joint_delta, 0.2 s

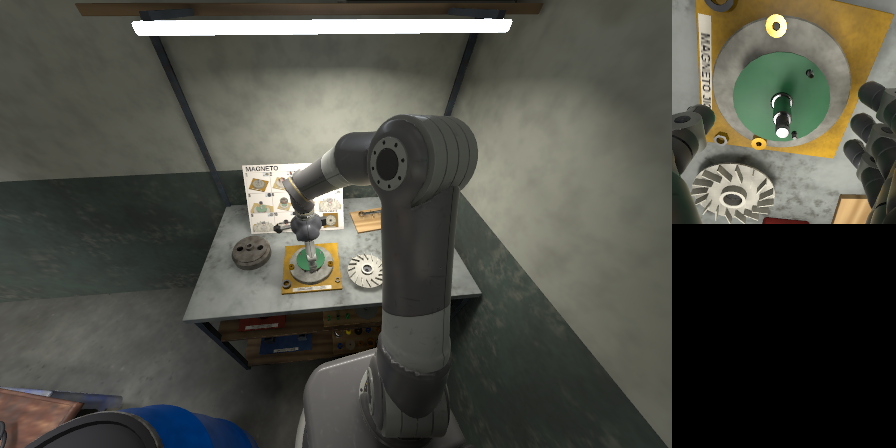R joints 14 22 31 112 -30 57 11, 539 101 110, 2 0 -100, 100 -3 2, 125, tips 0 -75 175, 30 72 178, 0 73 178, -30 73 178. Torso joints 630. Camera 18 136 752, 69 -18 -70, -25 -97 0

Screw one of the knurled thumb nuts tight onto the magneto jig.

R501498502492501516489501t500499500i500501500m500500500r500501500
